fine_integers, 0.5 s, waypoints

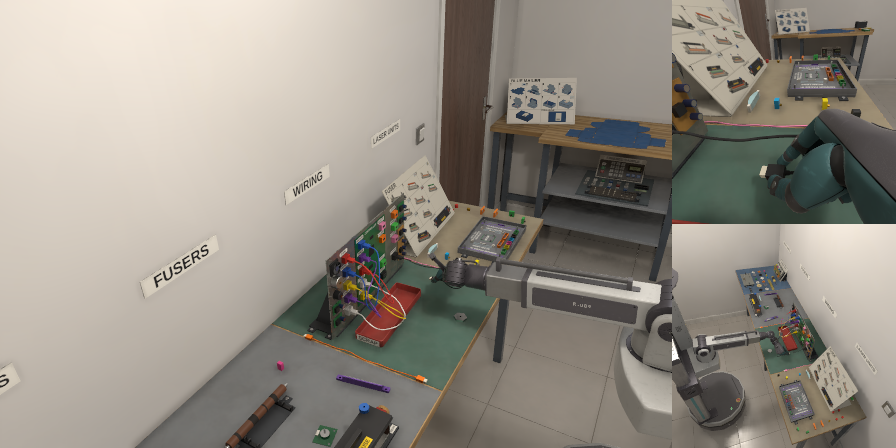R 692 -262 908, 61 -25 -75, -38 -93 0, 0, tips 16 38 123, 16 65 123, 7 33 72, -8 29 66, -17 31 58. Base. Camera 428 1257 1964, 34 -81 -47, -93 -35 -6
69214,-26226,90817,27660,-5446,10372,0,1584,3801,12254,1595,6474,12264,664,3260,7246,-763,2871,6604,-1675,3064,5793,0,0,0

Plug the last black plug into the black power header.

75621,-23606,92132,28077,-4654,10361,0,1649,4827,11862,1695,5574,12064,664,3260,7146,-863,2971,6405,-1591,3056,5887,-6,-12,1
